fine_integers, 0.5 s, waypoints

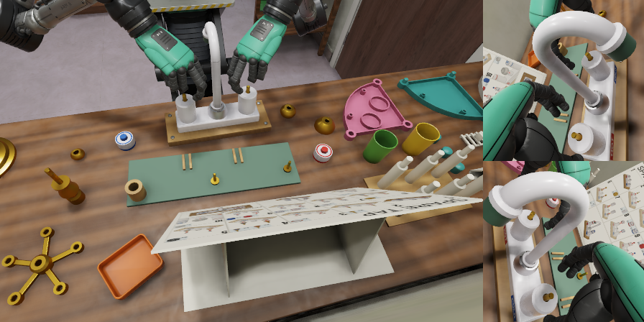R 412 -47 907, 0 -1 -100, 63 78 0, 60, tips 15 10 124, 24 84 126, 7 84 126, -10 40 66, -21 39 60. L 407 103 906, 0 0 -100, -59 81 0, 60, tips 15 -9 125, 24 -85 125, 6 -84 126, -10 -40 66, -22 -39 59. Base. Camera 887 -40 1335, -52 15 -84, 22 98 5
41189,-4677,90680,10474,29575,-104,5968,1495,953,12445,2422,8448,12572,658,8393,12567,-983,4007,6626,-2095,3871,5967,40741,10257,90619,-9709,29825,-9,6007,1477,-933,12460,2408,-8452,12546,598,-8429,12556,-1015,-4008,6598,-2181,-3949,5920,0,0,0

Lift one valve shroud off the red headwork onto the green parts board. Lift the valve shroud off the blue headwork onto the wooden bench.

41198,-4524,85773,10400,29607,-97,5571,1495,1252,12445,2371,8357,12572,658,8194,12567,-989,4008,6594,-2103,3921,5931,40897,10209,85750,-9771,29829,-12,5566,1477,-1233,12460,2358,-8203,12546,598,-8230,12556,-1019,-3999,6596,-2178,-3965,5922,1,-1,0
